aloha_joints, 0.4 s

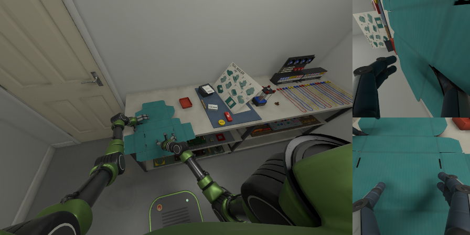R joints -22 -9 101 38 -45 69, 544 -21 37, 77 5 -64, 11 -99 7, 110, tips 0 -64 145, 12 63 147, -12 63 147. L joints 4 33 49 23 -63 -92, 739 112 55, 33 -84 -42, 16 49 -86, 61, tips 0 40 145, 12 -38 146, -12 -38 146. Torso joints 644. Base. Head -12 52. Camera 107 -15 843, 60 -13 -79, -21 -98 0
[0.077, 0.584, 0.853, 0.409, -1.108, -1.603, 0.49, 0.000, 0.040, 0.145, 0.012, -0.038, 0.146, -0.012, -0.038, 0.146, -0.383, -0.160, 1.767, 0.659, -0.778, 1.197, 0.87, 0.000, -0.064, 0.145, 0.012, 0.063, 0.147, -0.012, 0.063, 0.147, 0.644, 0.000, 0.000, 0.000, -0.208, 0.906]

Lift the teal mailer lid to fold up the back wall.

[0.115, 0.491, 0.947, 0.601, -1.008, -1.744, 0.49, 0.000, 0.040, 0.145, 0.012, -0.038, 0.147, -0.012, -0.038, 0.147, -0.385, -0.119, 1.489, 1.173, -0.427, 0.465, 0.87, 0.000, -0.064, 0.145, 0.012, 0.063, 0.147, -0.012, 0.063, 0.147, 0.644, 0.000, 0.000, 0.000, -0.206, 0.907]
